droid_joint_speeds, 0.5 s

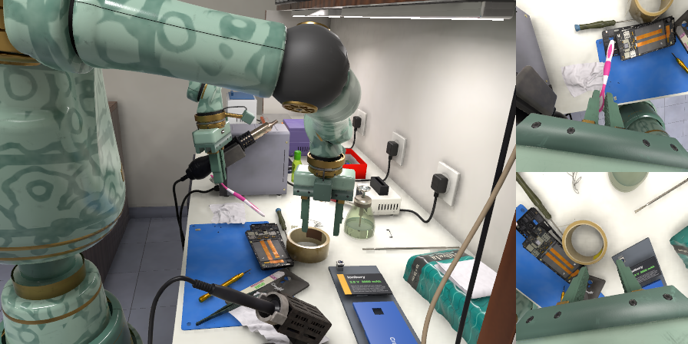R joints 88 23 -112 80 -116 75 -18, 512 -128 847, 2 0 -100, 84 -55 1, 51. L joints 88 34 -113 122 84 -78 82, 366 104 881, 11 -10 -99, -58 -82 2, 10. Torso joints 357. Base. Camera 150 -737 1234, 32 87 -37, 94 -34 2

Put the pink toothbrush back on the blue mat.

[-0.08, -0.01, -0.04, -0.33, 0.16, -0.10, -0.80, 0.54, -0.23, -0.21, 0.09, -0.41, 0.12, 0.47, -1.89, 1.00, 0.000, 0.000, 0.000, 0.000]
